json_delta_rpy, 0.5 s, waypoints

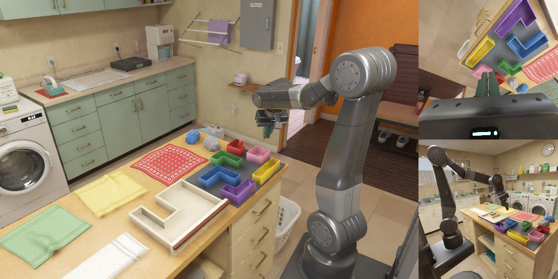R 404 -274 262, 26 -25 -93, 75 66 3, 3. Camera -8 695 807, 51 -72 -48, -82 -57 -3

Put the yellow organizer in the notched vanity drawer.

{"arm": {"position": {"x": 19.7, "y": -57.5, "z": -104.2}, "rotation": {"roll": -3.4, "pitch": -0.9, "yaw": -36.6}, "grip": 0.06}}
